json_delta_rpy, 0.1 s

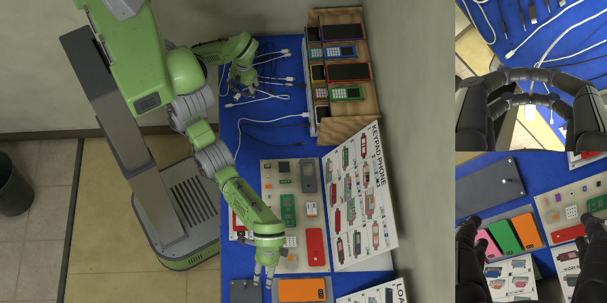R 98 -601 1006, 0 0 -100, 70 71 0, 126, tips 18 -74 147, 18 74 147, -18 74 147, -18 -74 147. L 337 2 953, -3 5 -100, 52 -85 -6, 0, tips 18 3 131, 18 -8 130, -18 -8 129, -18 7 129. Base. Camera -124 -968 2527, 17 44 -88, 88 -47 -6

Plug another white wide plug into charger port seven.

{"left": {"position": {"x": 1.1, "y": -0.8, "z": 8.9}, "rotation": {"roll": 0.2, "pitch": -0.1, "yaw": 7.8}}}
